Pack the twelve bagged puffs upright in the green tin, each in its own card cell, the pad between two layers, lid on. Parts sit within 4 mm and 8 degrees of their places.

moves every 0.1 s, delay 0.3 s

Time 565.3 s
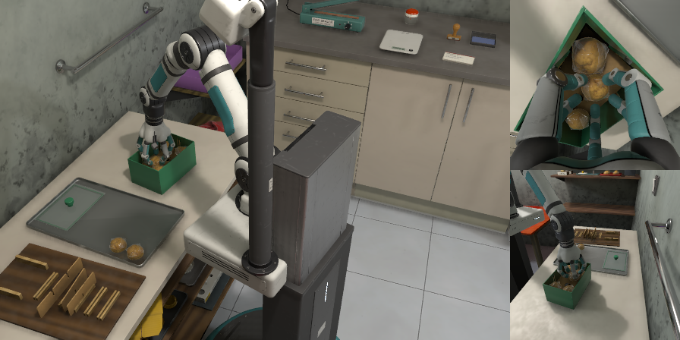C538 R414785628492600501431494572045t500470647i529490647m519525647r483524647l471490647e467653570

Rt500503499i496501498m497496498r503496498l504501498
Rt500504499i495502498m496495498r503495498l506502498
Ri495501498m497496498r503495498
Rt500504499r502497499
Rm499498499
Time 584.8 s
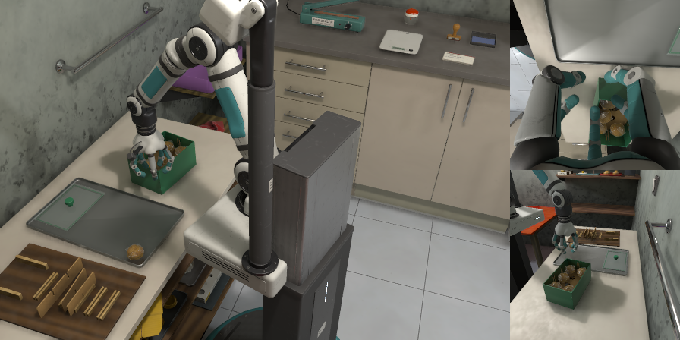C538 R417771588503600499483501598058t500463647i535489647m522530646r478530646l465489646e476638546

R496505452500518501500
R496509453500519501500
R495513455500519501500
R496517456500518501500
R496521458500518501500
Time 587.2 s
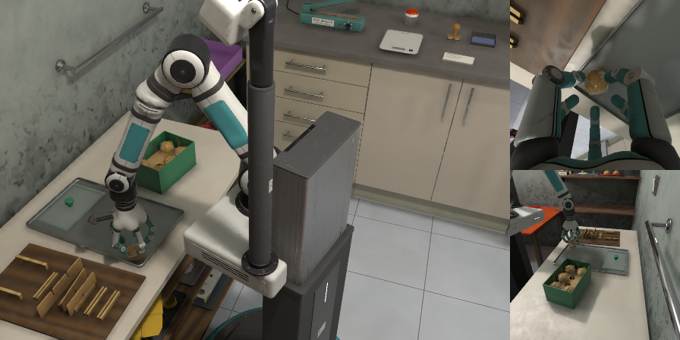C538 R409792531500600500558500581058t500463647i535489647m522530646r478530646l465489646e462642528

R501507500
R501512501t500504499i495502499m497496499r503496499l504502499
R501515501t500502500i498500500m499498500r501498500l502501500
R501513500t500503499i496501499m498497499r502497499l503501499
R501509500t500500501i501500501m500500501r500500501l500500501
R501504500
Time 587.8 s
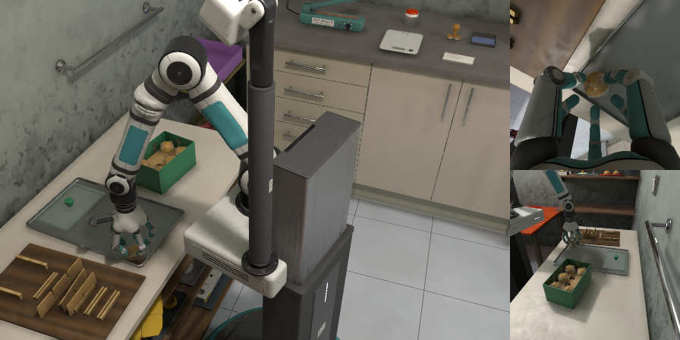C538 R409795531500600500558500581054t500465646i533490647m521528646r479528646l467489646e459643528

hold
Ri500499500
hold
Rt500503500i497501500m498498500r502498500l502501500
Rt500506500i494502500m496495500r504495500l505502500
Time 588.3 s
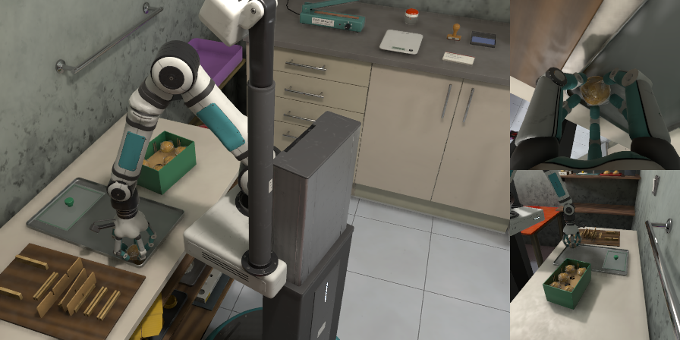C538 R409800531500600500558500581052t500466647i532490647m520527647r480527647l468490647e455646528

Rt500506500l505502500
Rt500506500i494502500m496495500r504495500l505502500
Rt500502499i498501499m499498499r501498499l501500499
Rt500505498i494502497m497495497r503495497l505501498
hold
Rt500504498i495502498r503496498
hold
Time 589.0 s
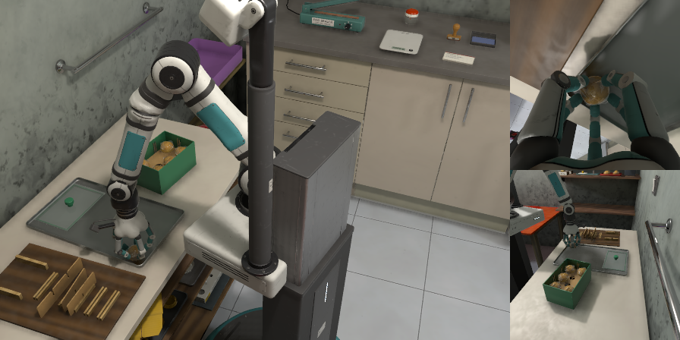C538 R409799531500600500558500581043t500471648i528491648m517524648r483524648l471491647e455646528

hold
R501493500
R501485502500501500500
R501473507500504500500
R501465515500507500500
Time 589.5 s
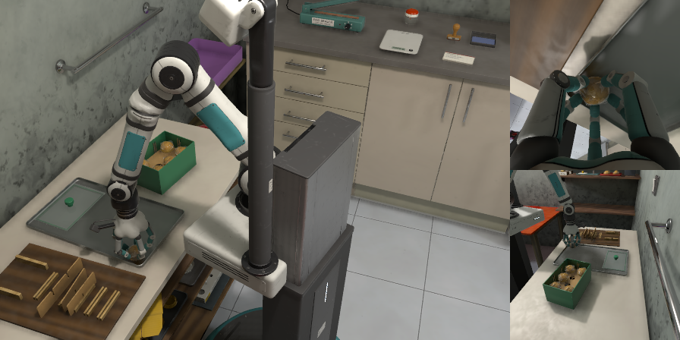C538 R409800531500600500558500581041t500472647i527491647m517524647r483523647l472491647e456645528

R502463526500511501500
R502466536501515501500
R502470541501518501500
R502472542501518501500
R503475543501518502500
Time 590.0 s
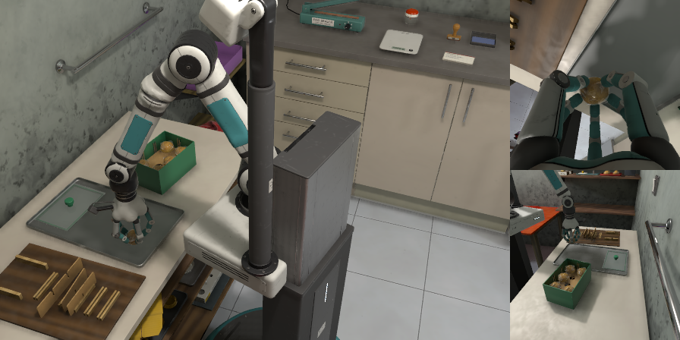C538 R410784540499600500568501573041t500472647i527491647m517524647r483522647l472491647e470638531

R502478544501518502500
R502482545501517503500
R502485546501517503500
R503488547501517504500
R503491548501517504500i496501498r503498499
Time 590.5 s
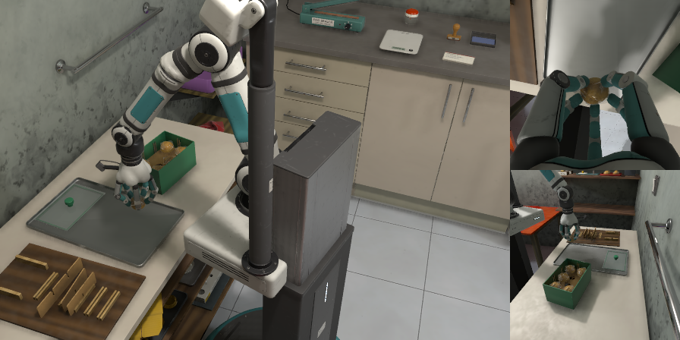C538 R411771563496600502589503546041t500472647i527491647m517524647r483522646l472491647e480635536

R503494549501517505500
R503497549501517505500
R503499549500517506500
R503499549500517506500
R503499549500517506500
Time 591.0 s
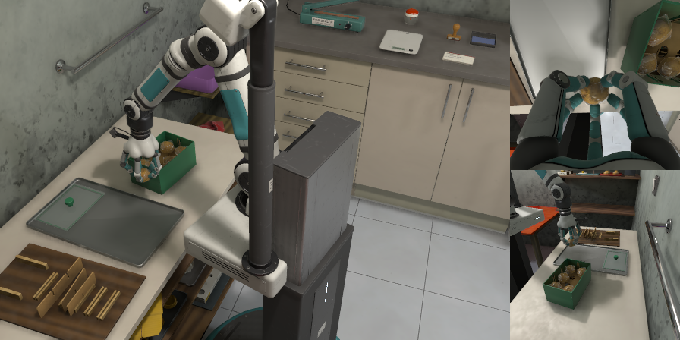C538 R412766589489599505598510516041t500472647i527491647m517524647r484522647l472491647e480636543

R503499549500516506500
R503500549500516506500
R503500548500516507500
R503502544499516507500
R503504537499514506500
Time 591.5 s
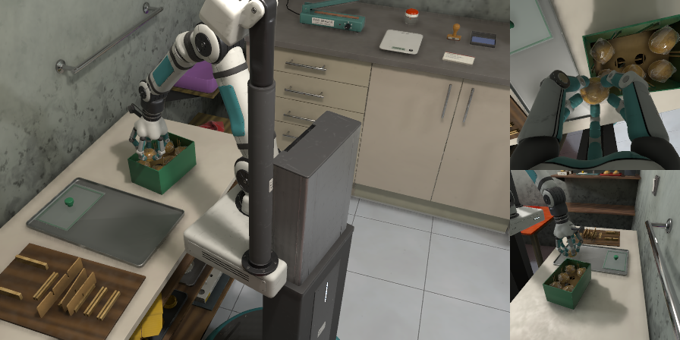C538 R413766615480598508597521485041t500472647i527491646m517524647r484522647l472491647e479640554

R502507523499510504500
R501507509500506503500
R501504502500503501500
hold
Rm498496499r501498499l505502498
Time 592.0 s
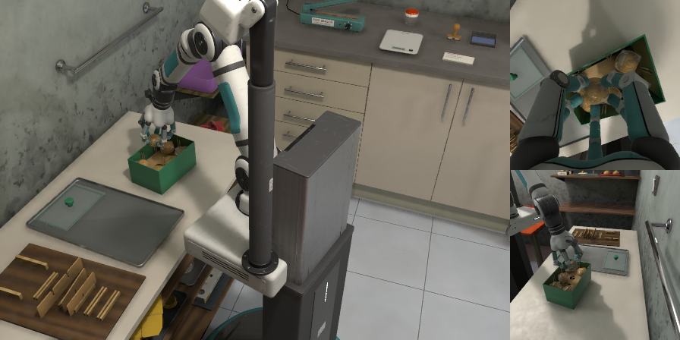C538 R414769634473596512588529462041t500472647i527491646m517524647r484522647l472491647e477644563

hold
hold
hold
hold
R500499499
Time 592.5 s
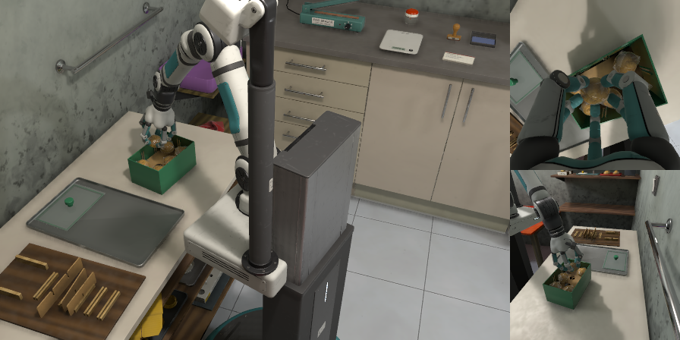C538 R414769634473596512587529460041t500472647i527491646m517524647r484522647l472492646e477645563

hold
R501499499
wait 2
R501504500
R501510500500500501500
R500520500
R500526500
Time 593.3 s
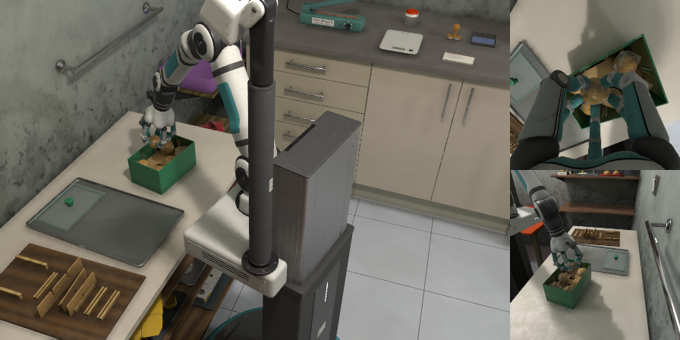C538 R414769634473596512587529461041t500472647i527491646m517524647r484522647l472492646e477644563

R501528500
R501525500
R501518499i497502499m498495498r502497499l504500498
R501511499m498497498l502500499
hold
